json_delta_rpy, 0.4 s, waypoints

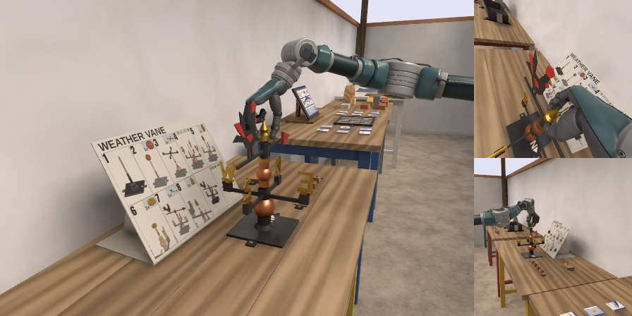R 720 -9 256, -9 18 -98, 89 45 0, 23, tips 14 28 125, 24 66 126, 6 67 125, -10 40 66, -22 39 60. Base. Camera 572 777 429, 26 -93 -28, -96 -26 -2

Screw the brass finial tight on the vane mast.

{"arm": {"position": {"x": -0.8, "y": 0.4, "z": -0.9}, "rotation": {"roll": 0.7, "pitch": 0.0, "yaw": -41.6}, "grip": 0.06, "thumb": {"thumb_x": 1.9, "thumb_y": 14.8, "thumb_z": -4.7}, "index": {"index_x": -1.8, "index_y": -7.5, "index_z": -2.8}, "middle": {"middle_x": -0.6, "middle_y": -5.8, "middle_z": -3.0}, "ring": {"ring_x": 0.0, "ring_y": 0.0, "ring_z": -4.7}, "little": {"little_x": 1.3, "little_y": 0.5, "little_z": -4.1}}, "base": {"forward": 0.0, "left": -0.1, "turn_left": 0.0}}
